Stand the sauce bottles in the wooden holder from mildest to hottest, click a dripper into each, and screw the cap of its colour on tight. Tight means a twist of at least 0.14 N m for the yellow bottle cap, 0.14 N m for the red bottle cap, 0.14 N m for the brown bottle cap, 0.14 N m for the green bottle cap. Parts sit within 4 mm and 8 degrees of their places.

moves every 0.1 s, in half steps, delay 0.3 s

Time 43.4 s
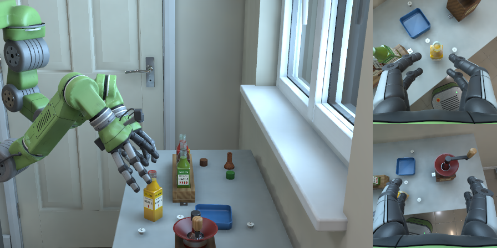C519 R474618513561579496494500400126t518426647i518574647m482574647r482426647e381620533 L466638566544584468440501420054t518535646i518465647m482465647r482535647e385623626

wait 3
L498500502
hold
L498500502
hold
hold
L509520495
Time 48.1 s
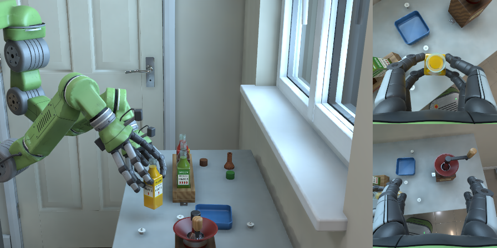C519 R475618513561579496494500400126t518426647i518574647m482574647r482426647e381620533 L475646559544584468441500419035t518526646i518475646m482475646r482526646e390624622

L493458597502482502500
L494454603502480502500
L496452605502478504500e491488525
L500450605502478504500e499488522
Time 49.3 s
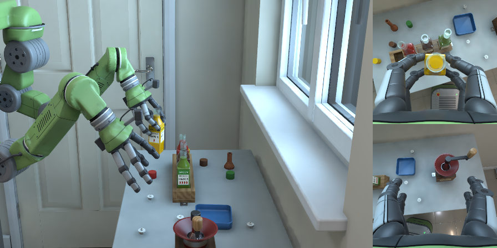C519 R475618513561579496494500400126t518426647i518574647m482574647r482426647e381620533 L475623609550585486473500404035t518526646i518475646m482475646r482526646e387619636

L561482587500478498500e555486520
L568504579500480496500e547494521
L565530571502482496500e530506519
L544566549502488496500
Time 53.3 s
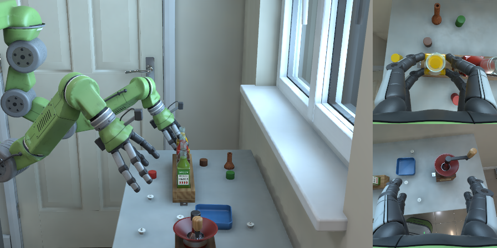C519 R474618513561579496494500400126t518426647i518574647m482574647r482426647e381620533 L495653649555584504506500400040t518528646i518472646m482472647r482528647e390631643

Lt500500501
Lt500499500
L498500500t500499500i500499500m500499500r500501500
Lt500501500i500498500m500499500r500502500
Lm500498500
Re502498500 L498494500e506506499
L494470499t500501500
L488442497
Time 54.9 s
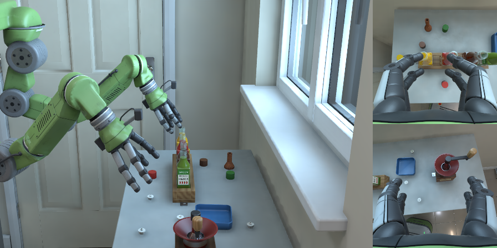C519 R474618513561579496494500400126t518426647i518574647m482574647r482426647e381620533 L490632642555583500500500400046t518531646i518469646m482469646r482531646e391624641

L467526395498528496500
L467528395497528494500
L468534399497528494500
L471542405497526494500
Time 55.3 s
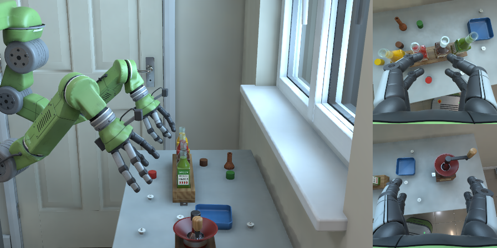C519 R475618513561579496494500400126t518426647i518574647m482574647r482426647e381620533 L482634617555583487478499402046t518531646i518468646m482469646r482531646e386626637

L476562420497522494500
L481582440498518496500
L486588465
L492582487498504498500
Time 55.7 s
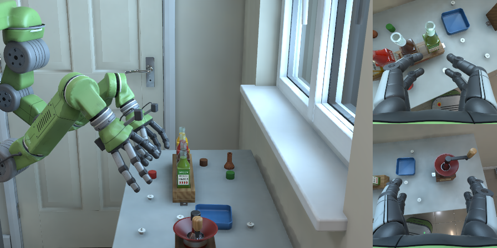C519 R474618513561579496494500400126t518426647i518574647m482574647r482426647e381620533 L476641596555580476460500408046t518531646i518468646m482469646r482531646e380630635

L498562498
L498542500
L498520502
hold
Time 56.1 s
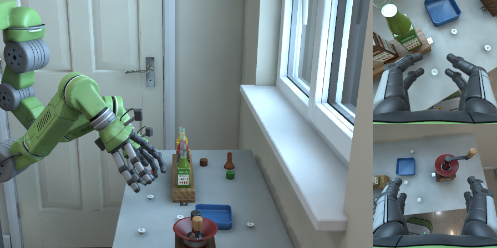C519 R475618513561579496494500400126t518426647i518574647m482574647r482426647e381620533 L473658587554579471453500412046t518531646i518468646m482469646r482531646e375636636

hold
hold
L498518500
L498538500
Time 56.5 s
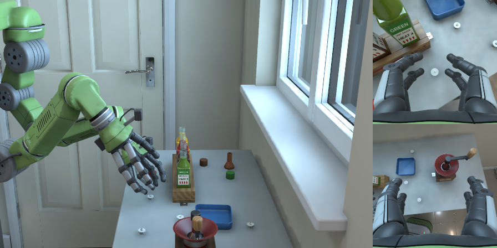C519 R474618513561579496494500400126t518426647i518574647m482574647r482426647e381620533 L473664587554579471453500412046t518531646i518468646m482469646r482531646e373638637

L496542500
L498528500
L498516500
hold
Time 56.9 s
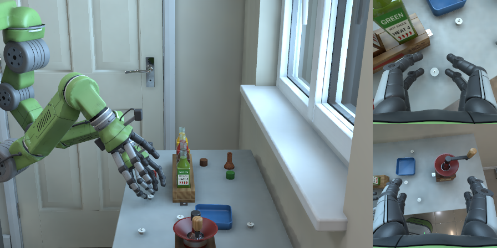C519 R474618513561579496494500400126t518426647i518574647m482574647r482426647e381620533 L473669587554579471453500412046t518531646i518468646m482469646r482531646e373639637

L498502502t500501501
Lm500500501r500501501
Lt500498501i500502501m500502501r500498501
Lt500492500i500508501m500507501r500492501
Lt500487500i500512500m500512500r500488500
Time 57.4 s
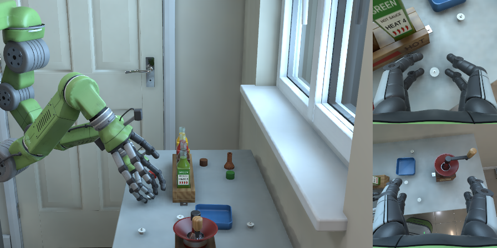C519 R474618513561579496494500400126t518426647i518574647m482574647r482426647e381620533 L473671586554579471453500412047t518532647i518468646m482469646r482531646e372640638

Lt500487500i500513500m500513500r500487500
Lt500494500i500511500m500513500r500488500
Lt500494500i500506500m500506500r500494500
Lt500498499i500502499r500497499
Lt500495498i500505497m500505497r500494497
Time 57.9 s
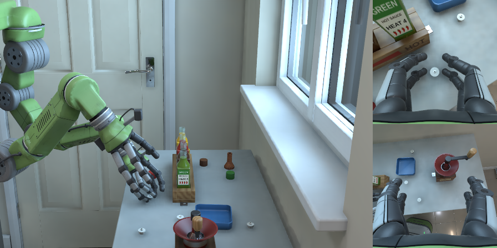C519 R474618513561579496494500400126t518426647i518574647m482574647r482426647e381620533 L473671586554579471453500412025t518520647i518479647m482478647r482522647e372640638

Lt500493497i500510496m500510496r500489496
Lt500492497i500512496m500513495r500486495
hold
hold
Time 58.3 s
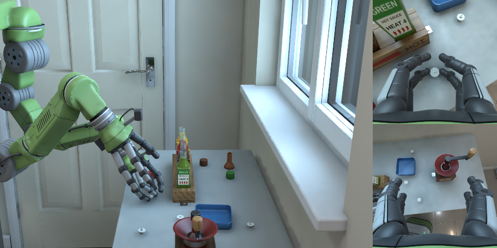C519 R474618513561579496494500400126t518426647i518574647m482574647r482426647e381620533 L474671586554579471453500412013t518514646i518485646m482483647r482517647e372640638

Li500502499
L496500500t500506503i500491504m500503501r500499501
L496488500r500498501
L498472502
L500454500i500497501m500505500
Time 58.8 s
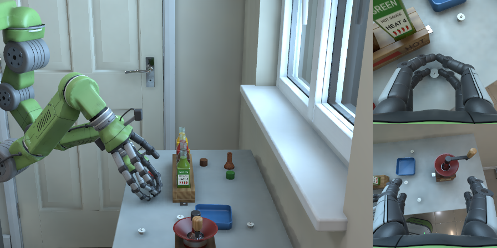C519 R474618513561579496494500400126t518426647i518574647m482574647r482426647e381620533 L474671586554579471453500412000t518508644i518495643m482484646r482515646e372640638

L498448500m500505499r500496499
L498462500m500506499r500495499
Lm500506498r500494498
Lm500506497
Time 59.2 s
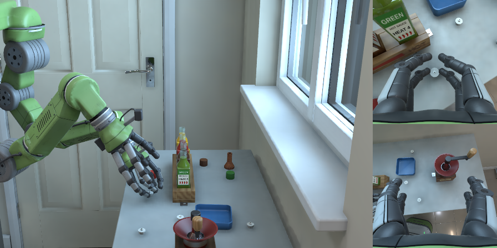C519 R475618513561579496494500400126t518426647i518574647m482574647r482426647e381620533 L473667587554579471453500412012t518514647i518486647m482483648r482517648e373639637

Lm500507497r500493498
hold
Lm500507497r500492497
hold
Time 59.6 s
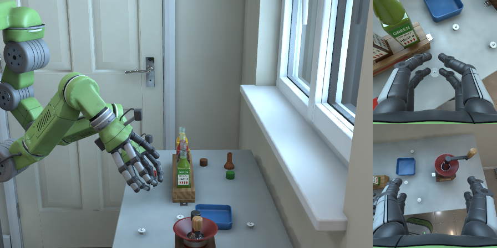C519 R474618513561579496494500400126t518426647i518574647m482574647r482426647e381620533 L473662586554579471453500412012t518514647i518486647m482484648r482517648e374637637

L498500502m500508497
Lr500491497
hold
Lm500509497r500491497
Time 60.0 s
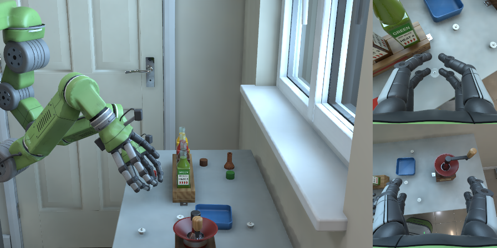C519 R474618513561579496494500400126t518426647i518574647m482574647r482426647e381620533 L473662587554579471453500412012t518514647i518486647m482484647r482516647e374637637

Lr500490496
L498484500m500510496
L498458500
L501428508r500490496
L506408519502498500500m500511496
L515408541502494500500r500489496
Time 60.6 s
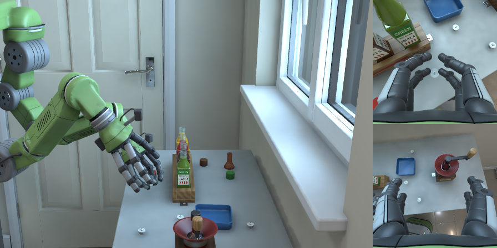C519 R475618513561579496494500400126t518426647i518574647m482574647r482426647e381620533 L473660587554579471453500412012t518514647i518486647m482484647r482516647e374637637

L524422564500490502500
L530442583500488502500m500512496
L535458592500488500500r500488496
L536468598502486500500
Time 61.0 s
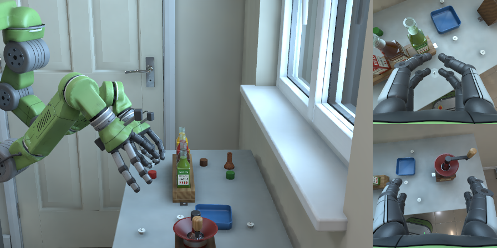C519 R474618513562579496494500400126t518426647i518574647m482574647r482426647e381620533 L476642593555579473455500411012t518514647i518486647m482484647r482516647e378632635

L536470600502484500500m500513496
L536470598500484500500e532486516
L536470598500486500500r500487495e538488518
L536470598502486500500m500513495
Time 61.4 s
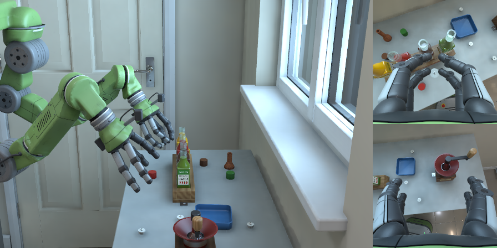C519 R475618513561579496494500400126t518426647i518574647m482574647r482426647e381620533 L483634612557579478463500407012t518514647i518486647m482484647r482516647e383627638

L536470598502484498500m500514495
L533474593502484498500r500486495
L530482581502488498500
L521496558502492498500
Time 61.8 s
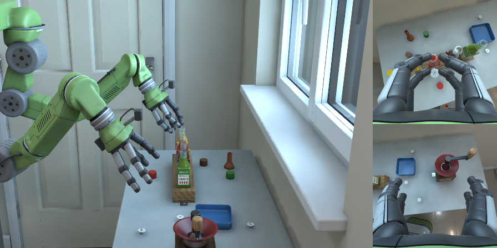C519 R475618513561579496494500400126t518426647i518574647m482574647r482426647e381620533 L491628633558579484473500404012t518514647i518486647m482484647r482516647e391624642

L510516529500494498500m500515494r500485494
L501520508
hold
L496500498
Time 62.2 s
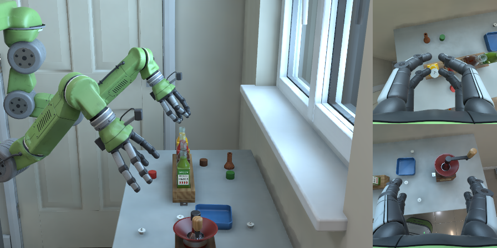C519 R475618514561579496494500400126t518426647i518574647m482574647r482426647e381620533 L497626648560579488480500402012t518514647i518486647m482485647r482516647e396620646

Lr500484494
Lm500516493
hold
hold
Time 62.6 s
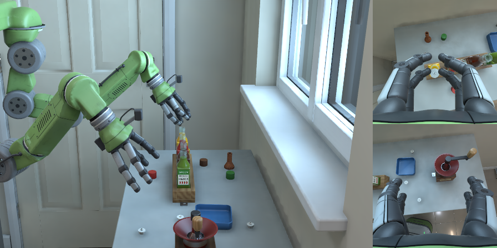C519 R474618513561579496494500400126t518426647i518574647m482574647r482426647e381620533 L497628649561579489481500402012t518514647i518486647m482485647r482516647e395622646

Lr500483494
Lm500516493
hold
Lr500482493
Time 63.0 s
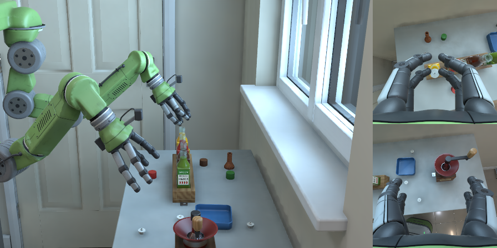C519 R475618513561579496494500400126t518426647i518574647m482574647r482426647e381620533 L497628649561579489481500402012t518514647i518486647m482485647r482516647e395622646

Lm500516493
hold
L500500500m500517493r500481492
L502500500
L506502499
L510504497
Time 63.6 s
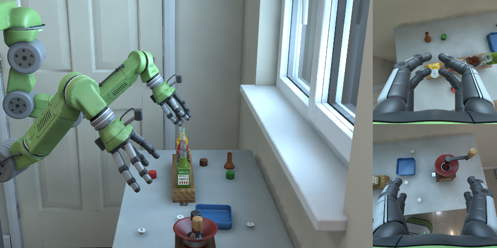C519 R475618513561579496494500400126t518426647i518574647m482574647r482426647e381620533 L497628649561579489481500402012t518514647i518486647m482485647r482516647e395622646

L510506497r500480492
L506506499
L502508500r500480491
L500510500m500518493
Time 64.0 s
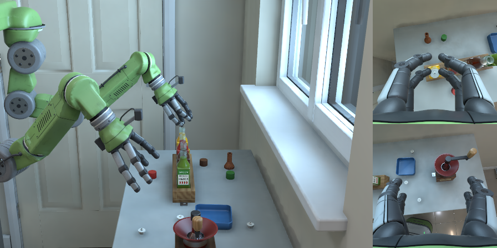C519 R475618513561579496494500400126t518426647i518574647m482574647r482426647e381620533 L499629648561579489481500402012t518514647i518486647m482485647r482516647e396622646

L498510500500500500500
L498510500r500480491
L498508500
Lr500480491
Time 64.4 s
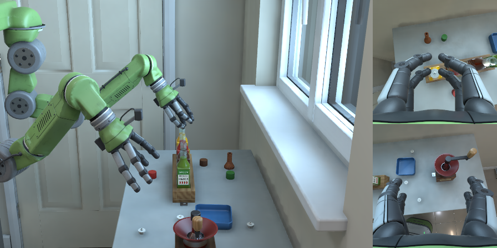C519 R475618513561579496494500400126t518426647i518574647m482574647r482426647e381620533 L500632648561579489481500402012t518514647i518486647m482485647r482515647e397623646

L496504500m500519492r500480491
hold
hold
Lm500520492
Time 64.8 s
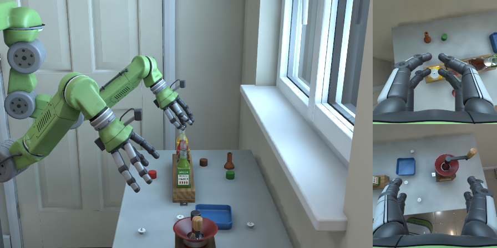C519 R474618513561579496494500400126t518426647i518574647m482574647r482426647e381620533 L500633648561579489481500402012t518514647i518486647m482485647r482515646e396623646

Lt500494499i500505499m500498500r500502500
hold
Lt500494499m500498500r500502500
Lt500495499i500505499m500498500r500502500
Lm500498499r500502499
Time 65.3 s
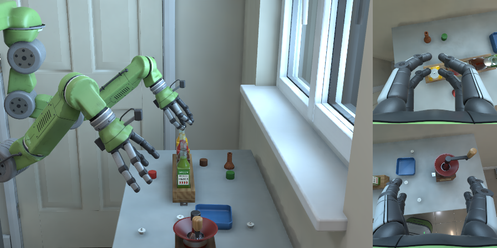C519 R474618513561579496494500400126t518426647i518574647m482574647r482426647e381620533 L500633648561579489481500402010t518513647i518487647m482484647r482515646e396623646

Li500505498m500498499r500502499
Lm500497500r500502499
Lm500496500r500504500
Li500503499m500496501r500505501
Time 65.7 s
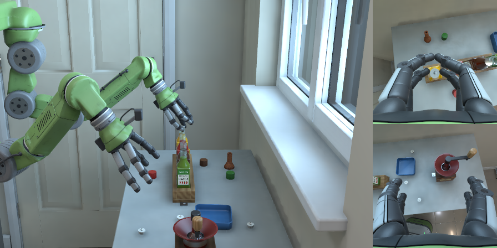C519 R475618513561579496494500400126t518426647i518574647m482574647r482426647e381620533 L500633648560579489481500402000t518506645i518492646m482481647r482519647e396623646

Lm500497500
Lm500498500
hold
hold
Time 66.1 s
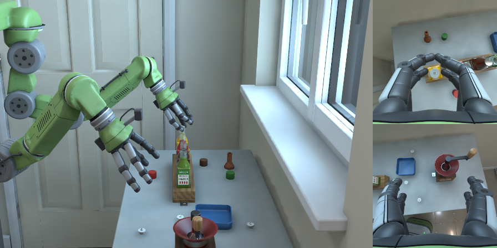C519 R475618513561579496494500400126t518426647i518574647m482574647r482426647e381620533 L500633648560579489481500402000t518506646i518493645m482478647r482522646e396623646

L480498502
L463498506
L459502507
L466506506
L482514502
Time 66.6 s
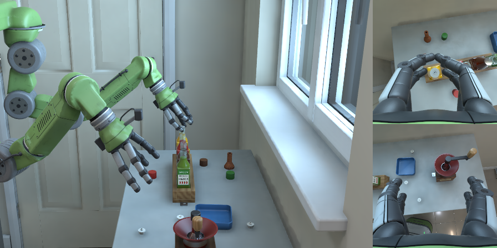C519 R475618513561579496494500400126t518426647i518574647m482574647r482426647e381620533 L498633649560579489481500402000t518506646i518493645m482476647r482524647e395624646

L494518501
L498520500
L498518500t500498499
L498524500t500497499i500505498
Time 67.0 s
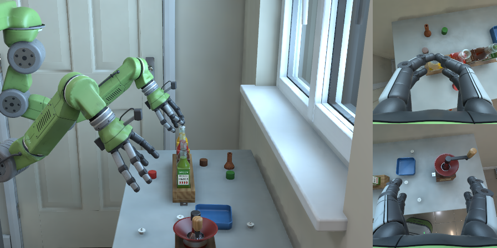C519 R474618513562579496494500400126t518426647i518574647m482574647r482426647e381620533 L492635650561579489481500402000t518506646i518493645m482476647r482524647e389626646

L498528502i500507498
Lt499496499i500509497
L500526502t499495499i500510497
Lt498495498i500512496
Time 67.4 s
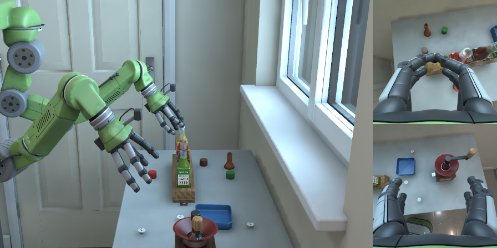C519 R474618513562579496494500400126t518426647i518574647m482574647r482426647e381620533 L492636650562578489481501402000t519505645i518494645m482476647r482524647e388627646

Li500513495
R502504504t500503500i500497500m500497500r500503500 L500522502
R510520519500500496500t500508500i500492500m500492500r500508500e500500502 L500500502e514498502
R521540538499498492500t500512500i500488500m500488500r500512500 L502472504t500498499i500501499
